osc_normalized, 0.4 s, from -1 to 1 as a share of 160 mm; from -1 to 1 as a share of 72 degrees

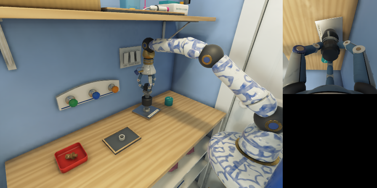R 611 215 180, 0 0 -100, 95 -31 0, 42, tips 0 -28 145, 26 16 145, -25 15 145. Camera -77 687 552, 76 -47 -45, -52 -85 2

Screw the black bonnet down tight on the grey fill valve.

[0.000, 0.016, -0.003, -0.006, -0.002, -0.614, 0.58, 0.000, -0.243, 0.150, 0.296, 0.170, 0.263, -0.283, 0.174, 0.257]
